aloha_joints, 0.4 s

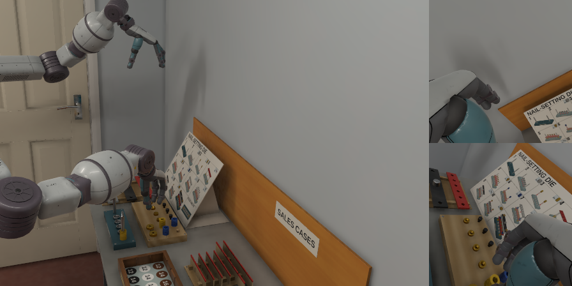R joints 53 56 -51 101 68 -52 -4, 690 -276 147, 1 2 -100, 78 62 2, 31, tips 22 32 154, 34 84 155, 9 84 155. L joints 93 29 -47 90 50 -103 41, 800 131 587, 0 0 -100, -100 0 0, 119, tips 22 14 152, 30 -130 154, 6 -130 154. Torso joints 547. Base. Camera 236 -1608 888, 44 83 -34, 89 -45 5
[1.626, 0.498, -0.815, 1.568, 0.867, -1.799, 0.713, 1.00, 0.022, 0.014, 0.152, 0.030, -0.130, 0.154, 0.006, -0.130, 0.154, 0.926, 0.985, -0.885, 1.756, 1.188, -0.914, -0.076, 0.26, 0.022, 0.032, 0.154, 0.034, 0.084, 0.155, 0.009, 0.084, 0.155, 0.547, 0.000, 0.000, 0.000]

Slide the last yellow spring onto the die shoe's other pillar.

[1.626, 0.499, -0.813, 1.572, 0.868, -1.801, 0.715, 1.00, 0.022, 0.014, 0.152, 0.030, -0.130, 0.154, 0.006, -0.130, 0.154, 0.951, 0.882, -0.906, 1.543, 1.368, -0.899, -0.469, 0.26, 0.022, 0.032, 0.154, 0.034, 0.084, 0.155, 0.009, 0.084, 0.155, 0.547, 0.000, 0.000, 0.000]
